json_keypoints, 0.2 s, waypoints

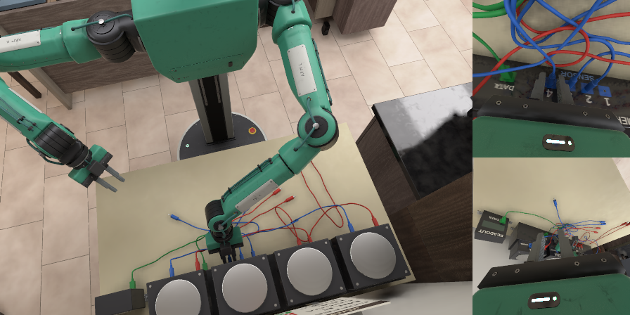R 426 -350 257, 35 36 -86, -72 69 0, 26. L 692 -76 51, 51 -1 -86, 1 100 -1, 22. Base. Camera 801 -32 1098, -40 5 -91, 23 97 -4
{"right": {"points": [383.9, -393.3, 360.6, 442.4, -365.6, 257.0, 409.4, -334.0, 256.9]}, "left": {"points": [631.1, -74.7, 154.9, 692.1, -55.3, 51.3, 691.7, -97.0, 51.7]}, "base": [0.0, 0.0, 0.000]}

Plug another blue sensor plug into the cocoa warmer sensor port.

{"right": {"points": [384.2, -393.3, 360.4, 442.7, -365.6, 256.8, 409.8, -334.0, 256.7]}, "left": {"points": [619.5, -73.7, 170.2, 681.6, -55.2, 67.1, 680.5, -96.9, 67.3]}, "base": [-0.1, 0.0, 0.000]}
